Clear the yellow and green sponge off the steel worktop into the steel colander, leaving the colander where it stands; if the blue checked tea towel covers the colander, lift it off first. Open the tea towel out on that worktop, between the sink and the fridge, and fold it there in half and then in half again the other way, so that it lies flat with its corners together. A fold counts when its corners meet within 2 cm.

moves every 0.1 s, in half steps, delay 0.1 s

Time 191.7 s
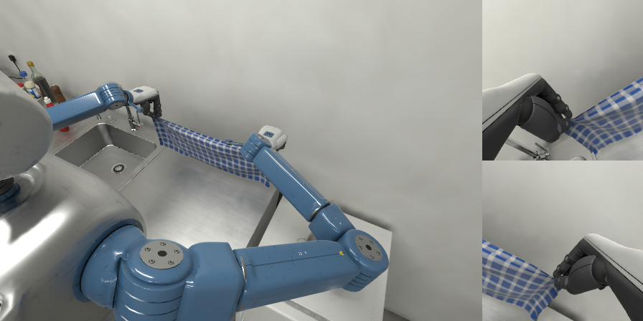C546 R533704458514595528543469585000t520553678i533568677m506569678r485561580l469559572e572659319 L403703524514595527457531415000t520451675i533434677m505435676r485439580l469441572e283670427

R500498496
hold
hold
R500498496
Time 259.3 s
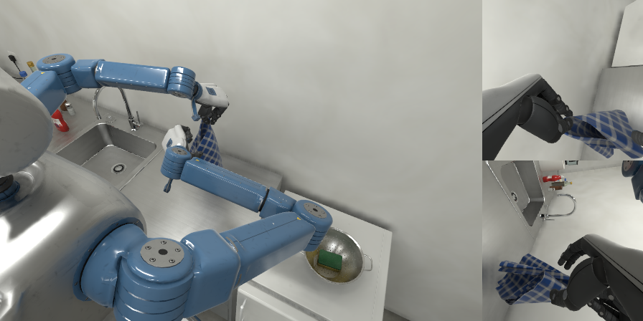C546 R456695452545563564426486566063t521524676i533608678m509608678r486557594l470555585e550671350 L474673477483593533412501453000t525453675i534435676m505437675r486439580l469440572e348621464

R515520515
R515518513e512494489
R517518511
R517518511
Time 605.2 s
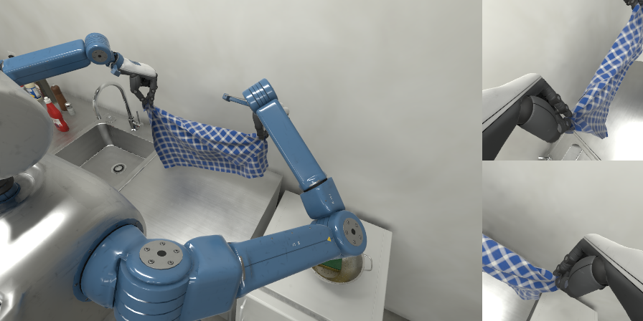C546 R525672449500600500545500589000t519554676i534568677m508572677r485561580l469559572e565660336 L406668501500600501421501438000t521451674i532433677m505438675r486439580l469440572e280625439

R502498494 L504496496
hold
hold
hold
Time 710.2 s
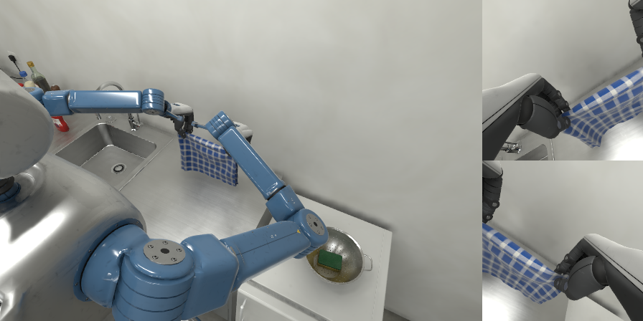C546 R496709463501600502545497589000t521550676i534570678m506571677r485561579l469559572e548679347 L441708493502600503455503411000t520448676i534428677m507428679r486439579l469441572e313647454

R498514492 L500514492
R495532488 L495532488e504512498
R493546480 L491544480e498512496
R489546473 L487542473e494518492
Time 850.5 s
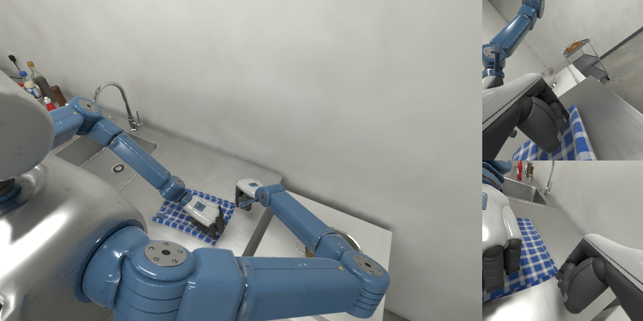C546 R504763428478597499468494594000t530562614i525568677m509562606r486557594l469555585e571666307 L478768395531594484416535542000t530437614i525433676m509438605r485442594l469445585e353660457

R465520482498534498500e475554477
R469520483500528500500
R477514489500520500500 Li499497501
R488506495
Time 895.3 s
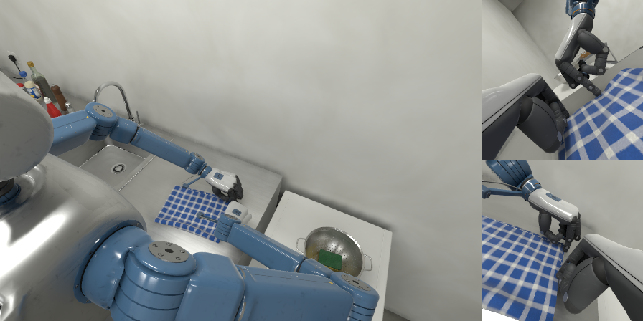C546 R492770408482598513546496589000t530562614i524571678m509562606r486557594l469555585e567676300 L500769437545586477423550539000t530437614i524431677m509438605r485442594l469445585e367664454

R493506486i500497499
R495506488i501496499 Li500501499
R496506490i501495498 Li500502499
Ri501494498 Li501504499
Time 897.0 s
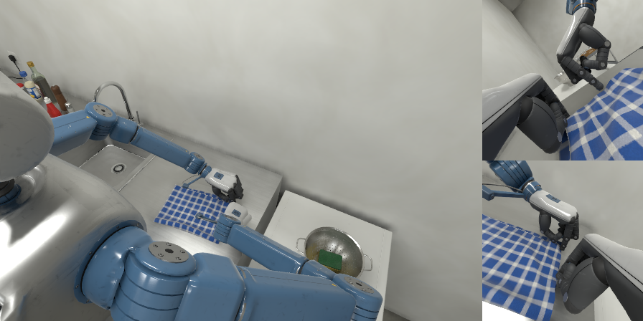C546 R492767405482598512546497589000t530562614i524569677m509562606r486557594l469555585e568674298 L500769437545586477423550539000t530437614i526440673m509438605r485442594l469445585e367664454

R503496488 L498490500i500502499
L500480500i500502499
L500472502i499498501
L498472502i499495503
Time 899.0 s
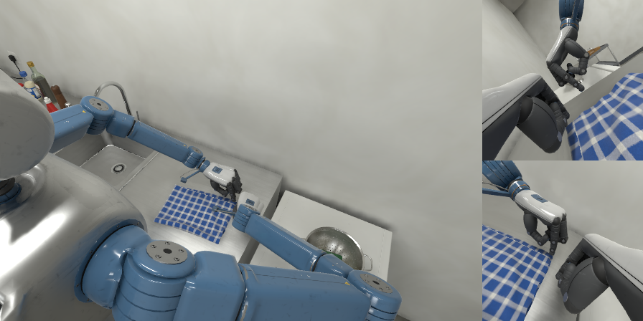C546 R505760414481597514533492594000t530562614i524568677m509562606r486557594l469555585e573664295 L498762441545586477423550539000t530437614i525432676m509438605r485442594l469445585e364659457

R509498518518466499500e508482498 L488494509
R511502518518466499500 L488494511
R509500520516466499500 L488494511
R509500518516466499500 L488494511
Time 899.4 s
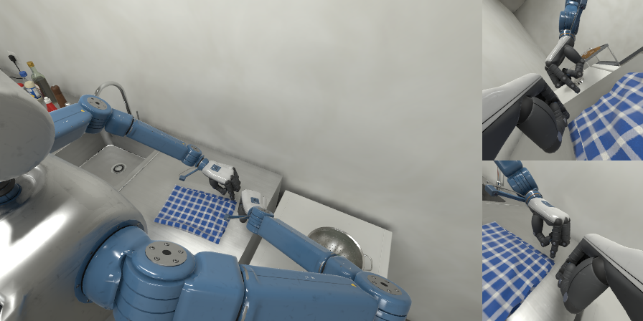C546 R507760419478595521508481598000t530562614i524568677m509562606r486557594l469555585e575660294 L496762443545586477423550539000t530437614i525432676m509438605r485442594l469445585e362658457

R509500520516466499500 L488494509
R509502518516466499500 L488492509
R509500520516466499500 L488492509
R509502520516466499500 L488494511
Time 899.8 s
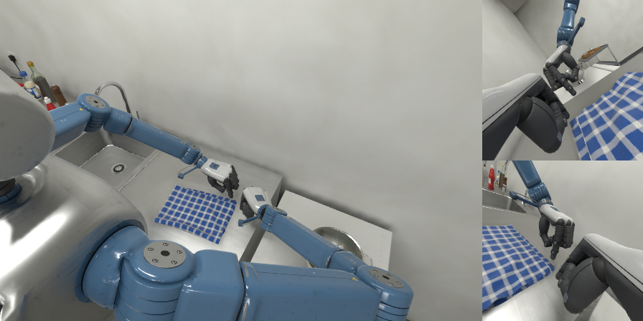C546 R509761424473593525483470594000t530562614i524568677m509562606r486557594l469555585e576657297 L495761445545586477423550539000t530437614i525432676m509438605r485442594l469445585e361656458

R509502520516466499500 L490494510
R509502522516466499500 L490494508
R509502520514466497500 L488494509
R511500522514468497500 L488494509
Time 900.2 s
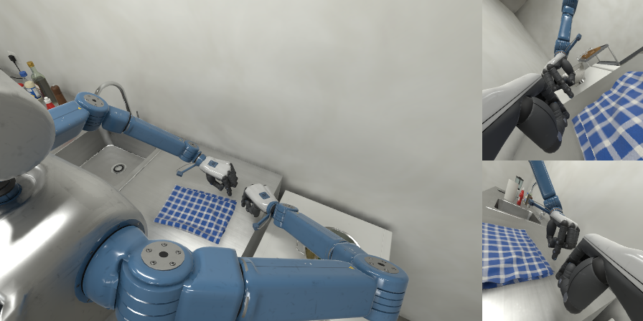C546 R512761428467590528460459582000t530562614i524568677m509562606r486557594l469555585e576656303 L493760448545586477423550539000t530437614i525432676m509438605r485442594l469445585e360655458

R509500522514466497500 L488494509
R509502520514466499500 L490494508
R509500522514468499500 L490494506
R509500520514468497500 L492494506
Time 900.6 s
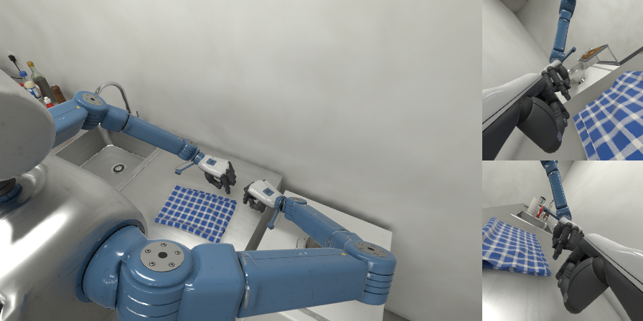C546 R514762433461587529441452564000t530562614i524568677m509562606r486557594l469555585e574657313 L491759450545586477423550539000t530437614i525432676m509438605r485442594l469445585e359655458

R507500518512472497500 L492496504
R505500514508480500500 L494496504
R500498508504488500500 L494496500
R498498502
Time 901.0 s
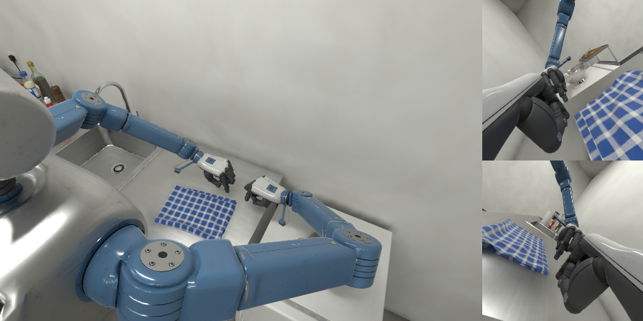C546 R516762437455584529429446545000t530562614i524568677m509562606r486557594l469555585e570660323 L490759451545586477423550539000t530437614i525432676m509438605r485442594l469445585e358654459

hold
hold
hold
hold
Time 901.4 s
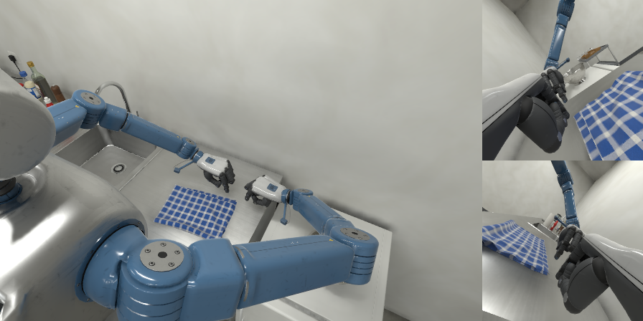C546 R516762437455585528428447545000t530562614i524568677m509562606r486557594l469555585e570660324 L490758451545586477423550539000t530437614i525432676m509438605r485442594l469445585e358654459

L498498500
L500498500
hold
hold
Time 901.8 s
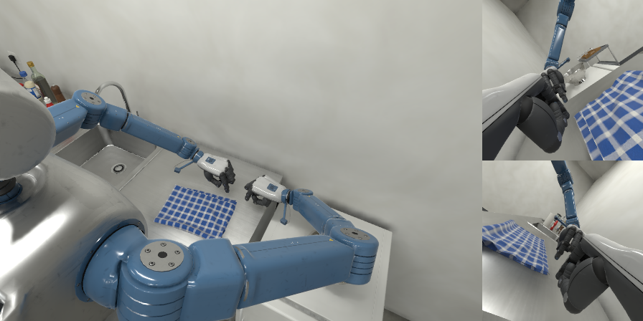C546 R516762437455585528428447545000t530562614i524568677m509562606r486557594l469555585e570660324 L490758451545586477423550539000t530437614i525432676m509438605r485442594l469445585e358654459

hold
R489498482 L498498494
R482500467502500502500 L499500488
R478502451 L503502482
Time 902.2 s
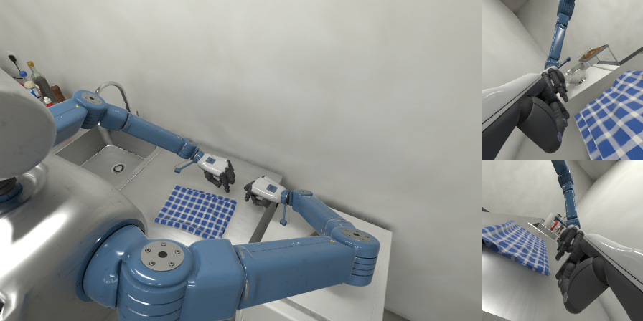C546 R514762434454584528428446545000t530562614i524568677m509562606r486557594l469555585e571660320 L491759450545586477423550539000t530437614i525432676m509438605r485442594l469445585e358654459

R473502443502500504500 L505502480
R473504439502500504500 L503504480
R473504441502500506500 L503504480
R473502443502500506500 L503504480
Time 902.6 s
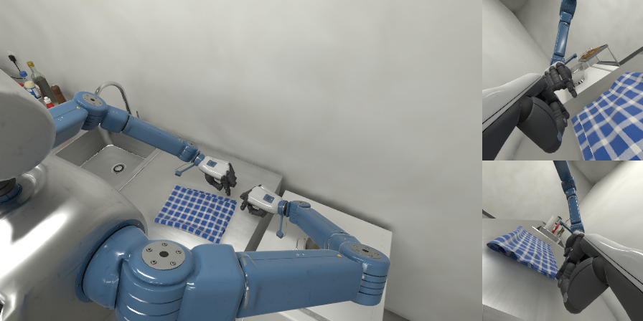C546 R510763423453583530430444544000t530562614i524568677m509562606r486557594l469555585e573661313 L492760447545587477423550539000t530437614i525432676m509438605r485442594l469445585e358655458

R471504441502498504500 L503502482
R469506441502498504500 L503502482
R471504443502500504500 L503502482
R474506449502500504500 L503504482
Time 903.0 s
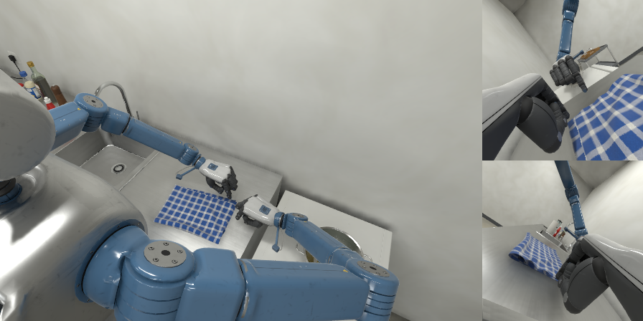C546 R504764411450581531431442543000t530562614i524568677m509562606r486557594l469555585e574662303 L493761443545586477423550539000t530437614i525432676m509438605r485442594l469445585e359656458

R474508459502500504500 L503504482
R474510467 L503504480
R477510471 L503502480
R477508475 L505502480
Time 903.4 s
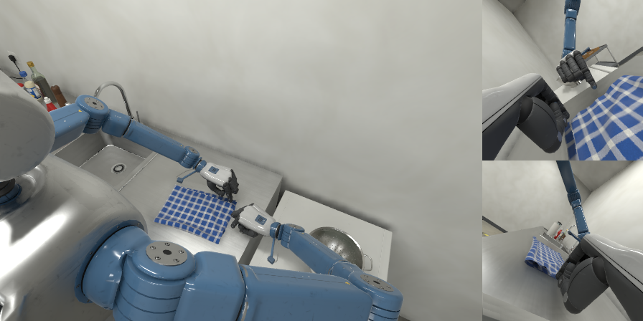C546 R499767402449580532432440542000t530562614i524568677m509562606r486557594l469555585e574664295 L495762439545587477423550539000t530437614i525432676m509438605r485442594l469445585e360658457

R477510477 L505502482
R477508479 L503502484
R479506481 L501500488
R485504487
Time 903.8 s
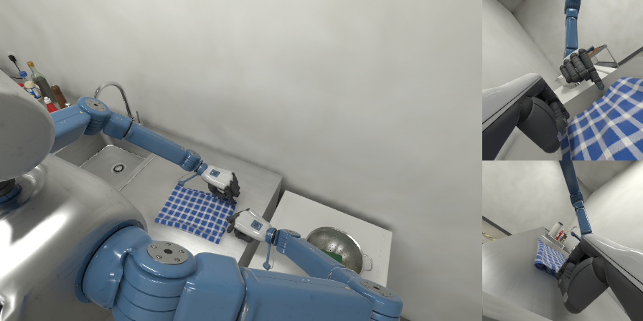C546 R494769398449580532432440542000t530562614i524568677m509562606r486557594l469555585e573665292 L496763435545587477423550539000t530437614i525432676m509438605r485442594l469445585e361660456

hold
L496498500
hold
hold
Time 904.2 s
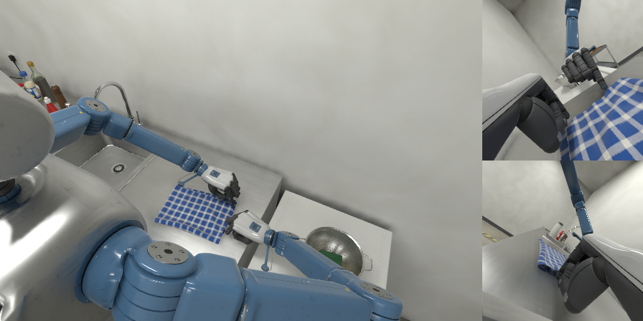C546 R494769397449580532432440542000t530562614i524568677m509562606r486557594l469555585e573665292 L496763435545586477423550539000t530437614i525432676m509438605r485442594l469445585e361660456

R494500500
R490500500
R488500501
R488496503
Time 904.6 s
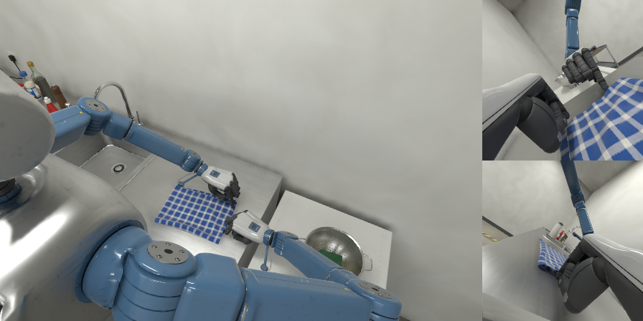C546 R493770397449580532432440542000t530562614i524568677m509562606r486557594l469555585e573666292 L496763435545586477423550539000t530437614i525432676m509438605r485442594l469445585e361660456

R488496503
R490494504
R490496504
R488496505
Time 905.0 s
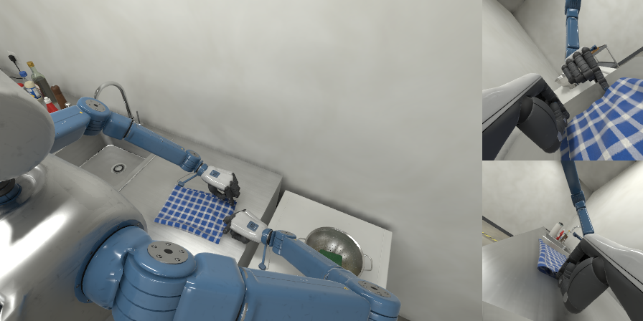C546 R491769398449580532432440542000t530562614i524568677m509562606r486557594l469555585e573666293 L496763435545586477423550539000t530437614i525432676m509438605r485442594l469445585e360660456

R488498503
R490498502
R492498502
hold
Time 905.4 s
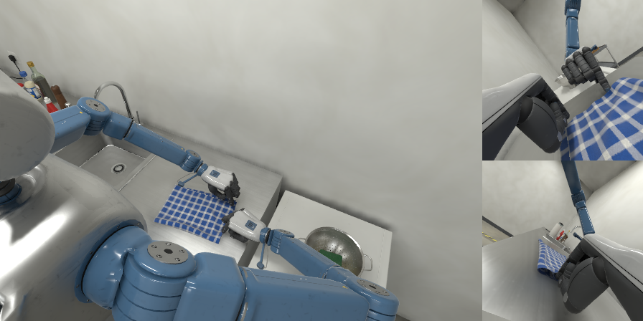C546 R490769399449580532432440542000t530562614i524568677m509562606r486557594l469555585e572667294 L496763435545586477423550539000t530437614i525432676m509438605r485442594l469445585e361660456

hold
hold
R498502498 L498504498
R498506500 L498512496
R498510500 L498516496
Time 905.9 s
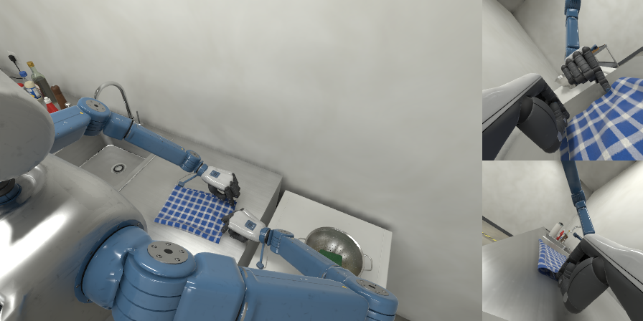C546 R490770399449580532432440542000t530562614i524568677m509562606r486557594l469555585e572667294 L496764435545586477423550539000t530437614i525432676m509438605r485442594l469445585e361660456

R498510500 L498514498
L496510498
L496508498
R496500498 L498506500
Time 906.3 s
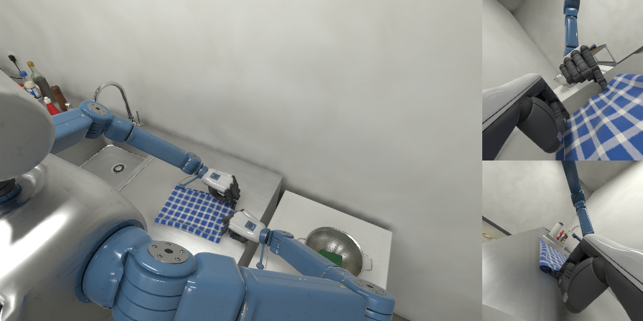C546 R490771399449580532432440542000t530562614i524568677m509562606r486557594l469555585e572668295 L496767435545586477423550539000t530437614i525432676m509438605r485442594l469445585e362663455

L498506500
hold
hold
L498498502
L500498506
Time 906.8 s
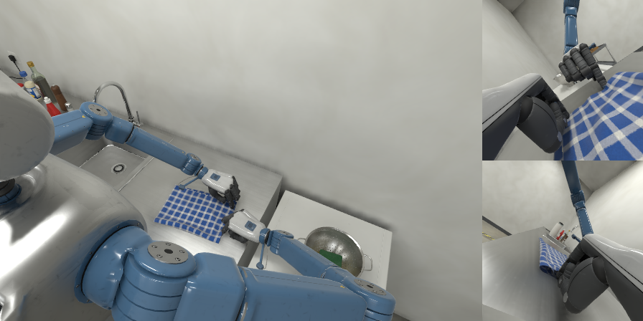C546 R490771399449580532432440542000t530562614i524568677m509562606r486557594l469555585e572668295 L496768435545586477423550539000t530437614i525432676m509438605r485442594l469445585e362664455

L500498508
L500498508
L500498510
L502498510
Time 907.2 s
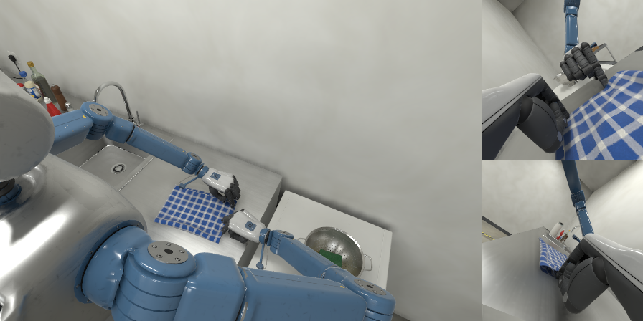C546 R490771399449580532432440542000t530562614i524568677m509562606r486557594l469555585e572668295 L497768436545586477423550539000t530437614i525432677m509438605r485442594l469445585e363664455

L500498510
L500498508i500501499
Ri500499499 L500498510i500503499
L500498508i500504498
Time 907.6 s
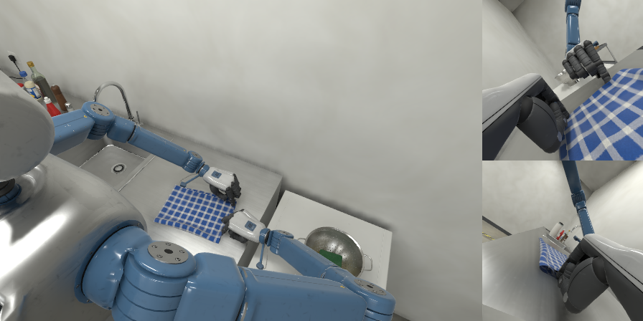C546 R490771399449580532432440542000t530562614i524568677m509562606r486557594l469555585e572668295 L497768439545586477423550539000t530437614i525432676m509438605r485442594l469445585e364663455

L498498506i501505498
Ri500498499 Li501506498
Ri501496499 Li501505498
Ri501494498 Li501506498
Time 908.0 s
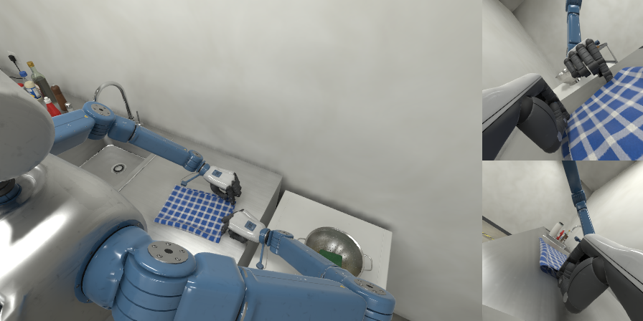C546 R490771400449580532432440542000t530562614i524569677m509562606r486557594l469555585e571668295 L498768440545586477423550539000t530437614i525436675m509438605r485442594l469445585e365663455

Ri501492497 Li501505498
Ri502491496
Ri502492497
Ri501493497
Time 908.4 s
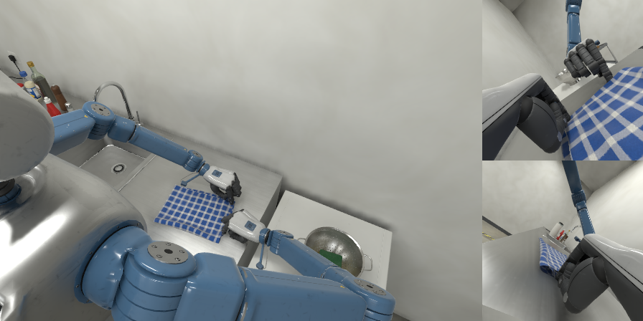C546 R489771399449580532432440542000t530562614i525564675m509562606r486557594l469555585e571668295 L498768440545586477423550539000t530437614i526440673m509438605r485442594l469445585e365663455

Ri501492497
Li500502499
Ri501493497 Li500501499
Ri501493496
Ri501494497 L498492500
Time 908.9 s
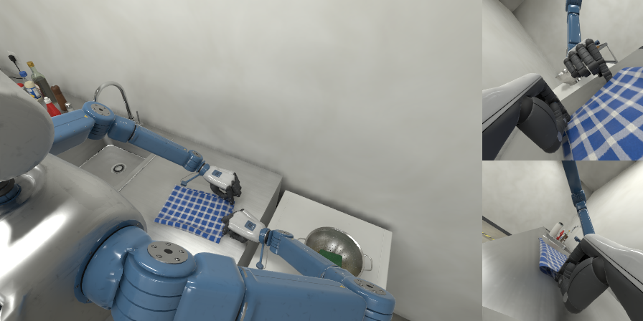C546 R489771400449580532432440542000t530562614i526560674m509562606r486557594l469555585e571668295 L498768440545586477423550539000t530437614i526441673m509438605r485442594l469445585e365663455

Ri501495498 L498482498
L498474498e506480508
L498472498i499494503
R498498498i501497498 L498480500i498492504
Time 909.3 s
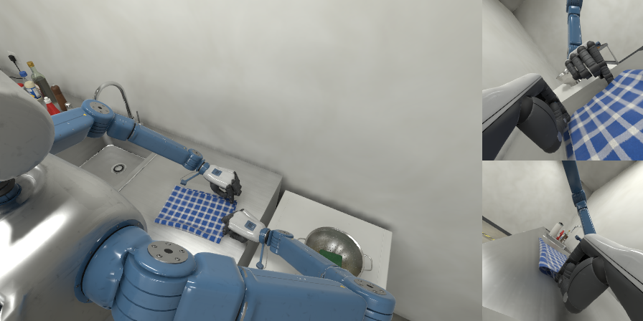C546 R489771400449580532432440542000t530562614i526559673m509562606r486557594l469555585e572668295 L498765440545586477423550539000t530437614i526441673m509438605r485442594l469445585e364661456

R498490496 Li499492504
R498490498i500499499 L498498498
Li500499500
R498496498i498508504
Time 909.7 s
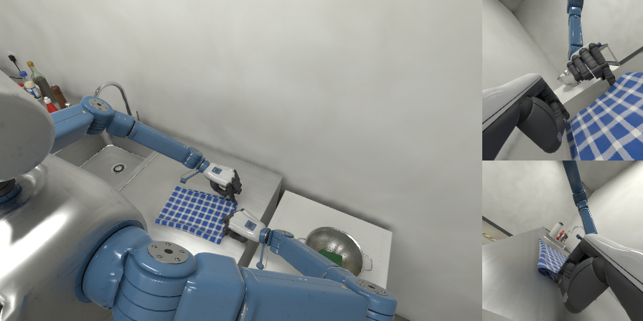C546 R490770399449580532432440542000t530562614i527556672m509562606r486557594l469555585e572667294 L498763440545586477423550539000t530437614i525433676m509438605r485442594l469445585e364659457

R498496498i498510505
Ri498509504
hold
hold
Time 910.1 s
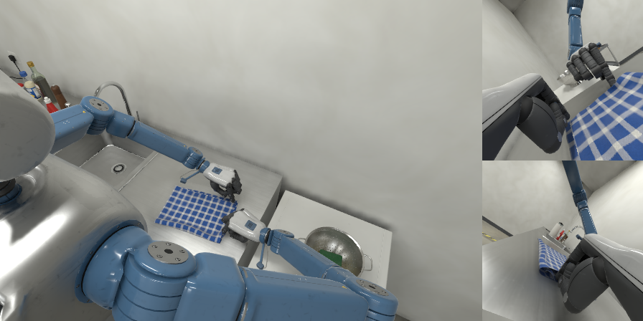C546 R490770399449580532432440542000t530562614i525566676m509562606r486557594l469555585e572667294 L498763440545586477423550539000t530438614i525435676m509438605r485442594l469445585e364659457

R496498500
hold
hold
R498500500 L493502488
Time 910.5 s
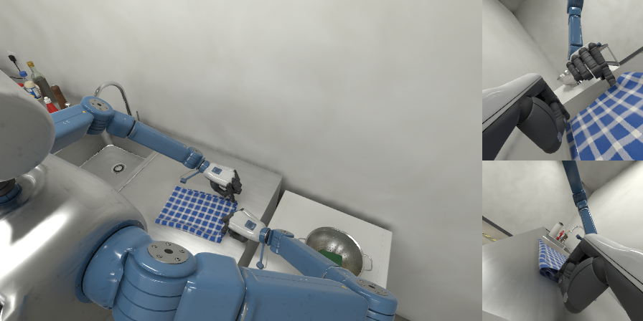C546 R490770399449580532432440542000t530562614i524568677m509562606r486557594l469555585e572667294 L498763440545586477423550539000t530438614i525435676m509438605r485442594l469445585e364659457

R498502500 L489504477
R496504500 L489508471
R496504498 L489508471
R496504498 L491510478
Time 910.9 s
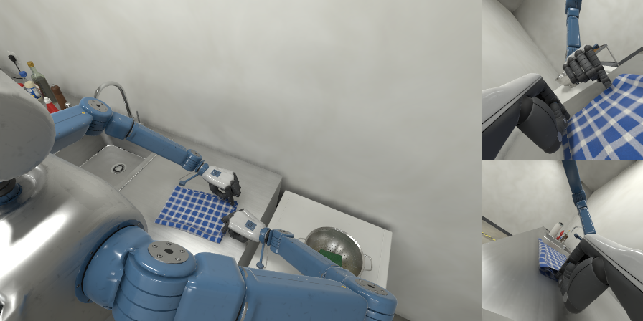C546 R490770400449580532432440542000t530562614i524568677m509562606r486557594l469555585e572668294 L497765436545586477423550539000t530438614i525435676m509438605r485442594l469445585e362660456

R498504500 L493512486
L496510494
L496506498
L498502500
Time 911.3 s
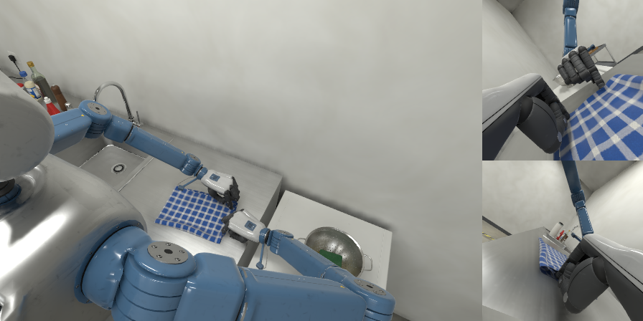C546 R490771400449580532432440542000t530562614i524568677m509562606r486557594l469555585e572668295 L496767433545586477423550539000t530438614i525435676m509438605r485442594l469445585e361663455

L498504500
L500502506
L501500512
L503500514i499497501
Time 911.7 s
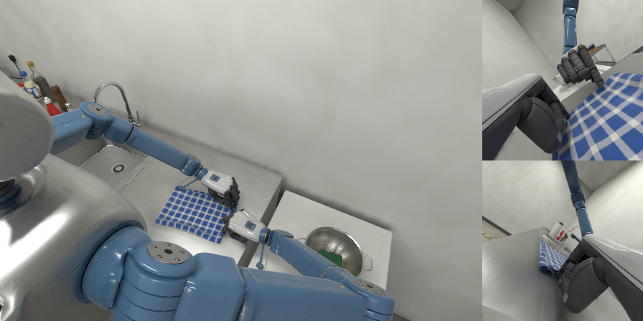C546 R490771400449580532432440542000t530562614i524569677m509562606r486557594l469555585e571668295 L496768434545586477423550539000t530438614i525435676m509438605r485442594l469445585e362663455

L503500514i499496501
Ri500499500 L503498514
Ri500498499 L503498516i499496501
L505500516i499495502
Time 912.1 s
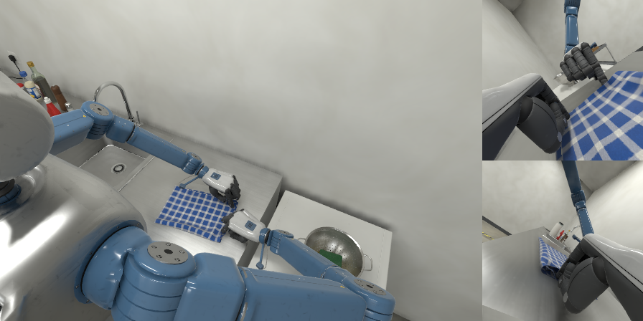C546 R490771400449580532432440542000t530562614i524569677m509562606r486557594l469555585e572668295 L497768436545586477423550539000t530438614i525434676m509438605r485442594l469445585e363663455

R496502498 L503500514
Ri500501500 L500498508
Ri500502501
L498488498
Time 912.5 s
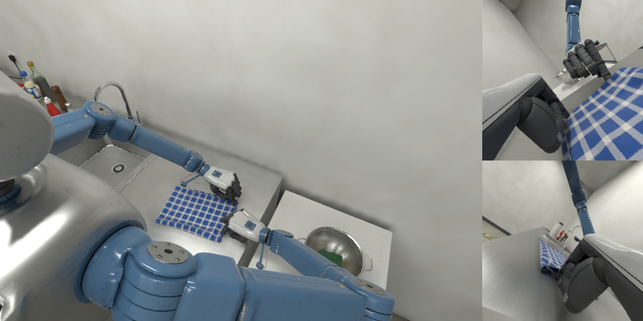C546 R489771400449580532432440542000t530562614i525567676m509562606r486557594l469555585e571668295 L498768440545586477423550539000t530437614i524429678m509438605r485442594l469445585e365663455

L498478500
L496472502i500502500
R496500498 L496474502i500503499
R496498498
